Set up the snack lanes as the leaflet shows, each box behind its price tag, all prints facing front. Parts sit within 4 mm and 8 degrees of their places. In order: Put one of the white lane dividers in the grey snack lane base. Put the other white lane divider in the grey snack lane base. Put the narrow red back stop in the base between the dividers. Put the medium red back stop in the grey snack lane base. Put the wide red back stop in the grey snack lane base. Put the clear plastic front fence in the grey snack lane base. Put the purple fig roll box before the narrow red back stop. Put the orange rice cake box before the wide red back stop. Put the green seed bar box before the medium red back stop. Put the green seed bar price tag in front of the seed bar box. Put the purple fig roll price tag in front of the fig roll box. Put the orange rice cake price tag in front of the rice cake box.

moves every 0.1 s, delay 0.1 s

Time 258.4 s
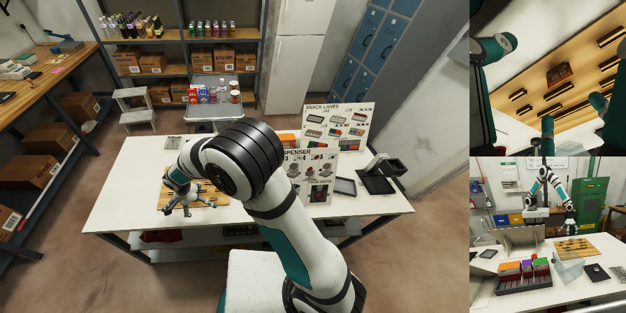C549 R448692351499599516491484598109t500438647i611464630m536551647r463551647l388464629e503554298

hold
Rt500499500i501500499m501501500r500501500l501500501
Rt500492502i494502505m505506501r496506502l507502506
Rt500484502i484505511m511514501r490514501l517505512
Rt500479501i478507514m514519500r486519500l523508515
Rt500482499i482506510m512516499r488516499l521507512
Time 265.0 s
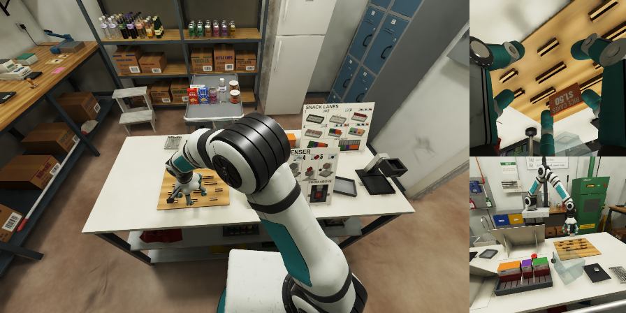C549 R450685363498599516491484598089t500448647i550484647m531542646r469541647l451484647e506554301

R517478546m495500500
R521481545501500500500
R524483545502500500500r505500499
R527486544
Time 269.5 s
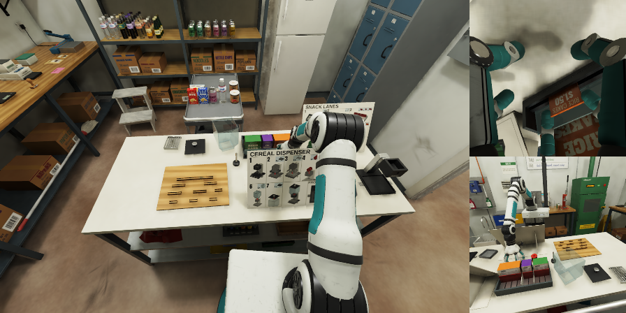C549 R573706428498597525492475596089t500448647i550484647m530542647r469542647l451484647e561577337

R500502499
R500503500r508498499
R500503500
R501502500r508498498
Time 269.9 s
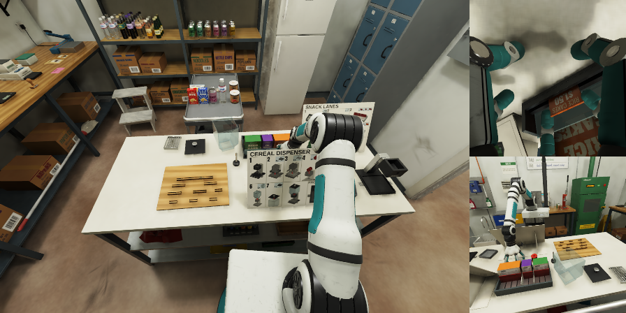C549 R573707429498597525492475596088t500448647i550484647m531542647r469542647l451484647e561578337

hold
Rr508499499
Rm492499499
hold
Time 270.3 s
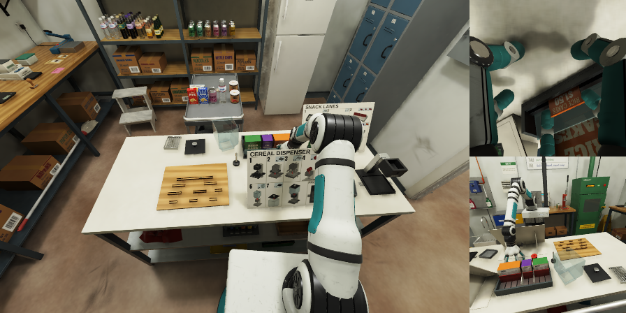C549 R573707429498597526492474596088t500448647i550484647m531542647r469541646l451484647e561579338

Rt500499500i501500500m493501499r507501499l498500500
R500500500t500495500i505498500m495504499r504504500l495499500
Rt500492500i508497500m498508499r501508500l492498500
Rt500491500i508497500m500510500r500510500l492497500
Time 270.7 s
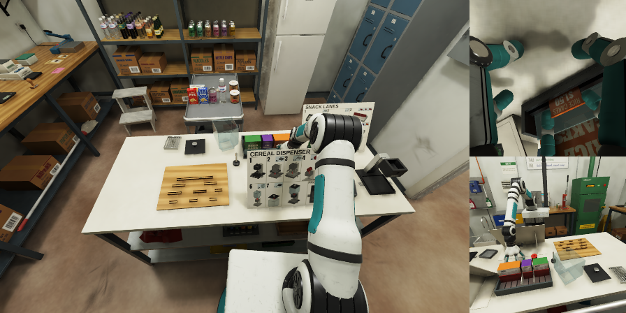C549 R573708429498597526492474596094t500444647i553483647m531544646r469544646l447483647e561579338

Ri506498500m501510500r499510500l494498500
Rm502509500r498510500
Rm502509500r497509500
Rm503509499r497509499
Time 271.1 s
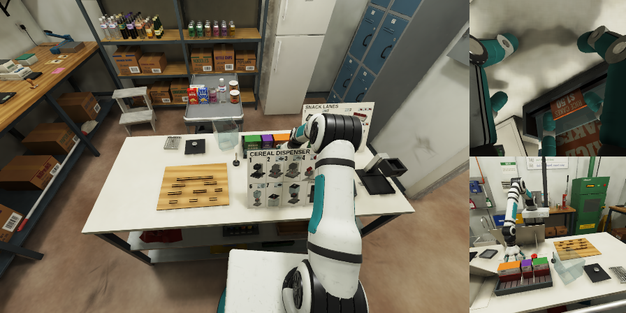C549 R573708429498597525492475596102t500439647i559481647m532548647r468548647l441481647e561579338

Rm504509499r496509499
R501498502m505509499r495509499
R501498501t500498500m505509499r495509499
R501498500m505509499
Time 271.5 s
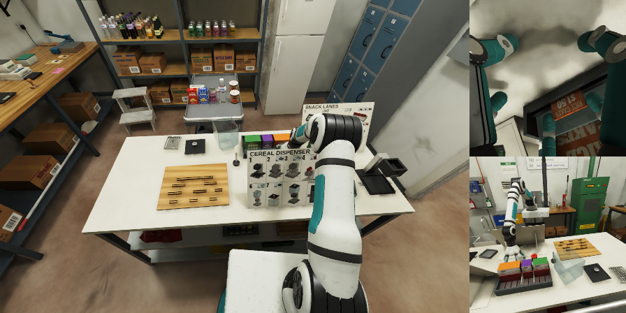C549 R573708428498597525492475596105t500439647i559481647m534550647r466550647l441481647e561579338

R500497499m505508499r495508499
R500496498
R501493497r496505500
R501488496t500501500m502502500r498502500
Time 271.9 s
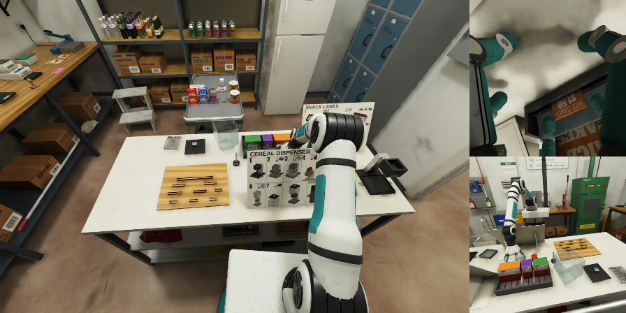C549 R573707427498597526492474596116t500437647i559481647m538556646r462556646l441481647e561577337

R501486495m501500500r499500500
R501491496m499495501r502496500
R501496498m498494501r502494500
hold
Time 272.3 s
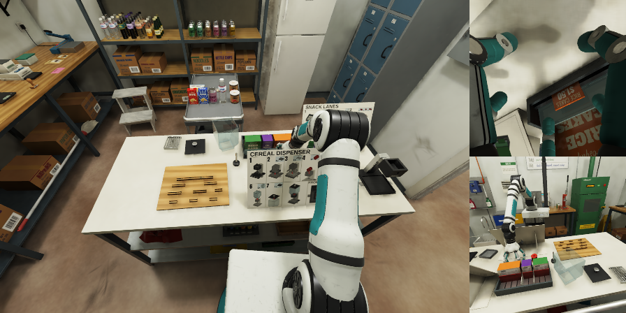C549 R573703426498597526492474596113t500438647i559481647m538553646r462554646l441481647e561574335

Rm498497500r501497500
R500498499
R500495499
R500490499
R500482499
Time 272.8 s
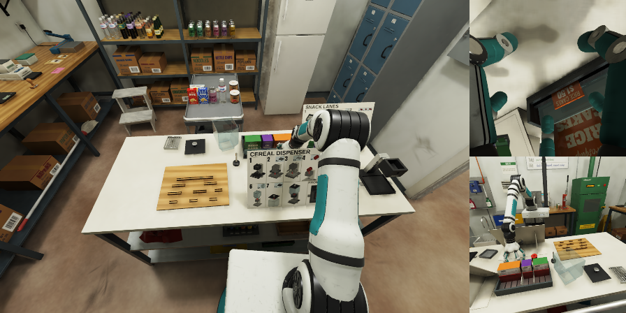C549 R573702426498597526492474596109t500438647i559481647m537551646r463551646l441481647e561573335

R498474499
R493465500499500500500
R487459500498500500500
R478457501497500500500
